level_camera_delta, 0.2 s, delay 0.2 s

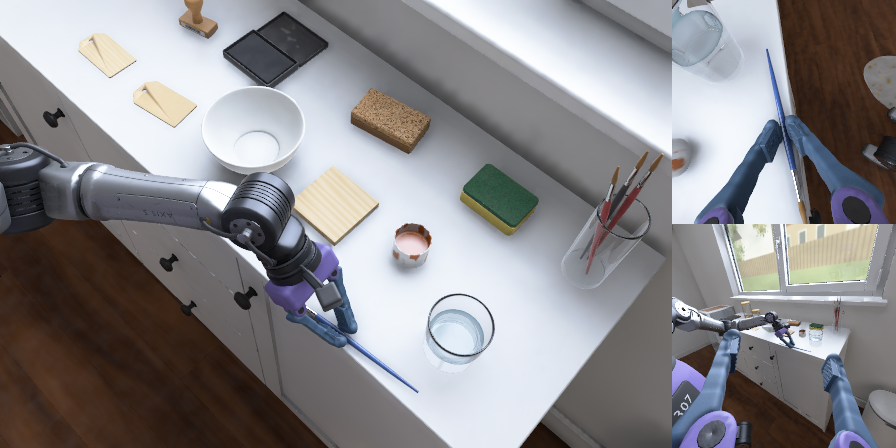R -44 521 -163, 10 7 99, 93 36 -12, 100. L 25 822 315, 47 81 -37, -62 0 -78, 7. Camera 1638, 2 87 50, 100 -2 0

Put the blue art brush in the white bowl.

R501500501500500500500 L498497504500500500493
